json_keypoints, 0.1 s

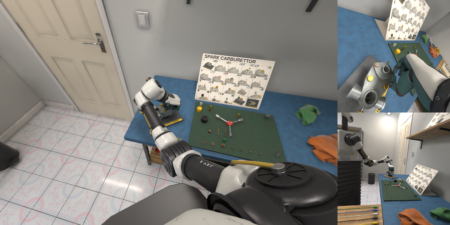R 540 -284 99, 0 1 -100, -1 -100 -1, 0, tips 17 35 105, 19 56 108, 7 43 71, -10 40 63, -21 39 57. Base. Head -26 49. Camera 68 -36 694, 58 -28 -76, -43 -90 0
{"arm": {"points": [539.8, -285.0, 218.5, 540.2, -274.1, 98.6, 540.0, -294.1, 98.4], "thumb": [17.2, 35.4, 105.3], "index": [18.9, 56.0, 107.5], "middle": [6.6, 43.5, 70.9], "ring": [-10.1, 39.8, 62.9], "little": [-21.1, 39.4, 56.7]}, "base": [0.0, 0.0, 0.000], "head": [-0.448, 0.851]}

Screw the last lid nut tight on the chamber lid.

{"arm": {"points": [540.1, -282.3, 217.7, 545.4, -272.7, 97.8, 535.8, -290.3, 97.6], "thumb": [18.1, 40.4, 104.3], "index": [19.0, 50.8, 105.5], "middle": [6.5, 43.5, 68.7], "ring": [-10.1, 40.8, 59.9], "little": [-21.1, 39.4, 55.1]}, "head": [-0.446, 0.851]}
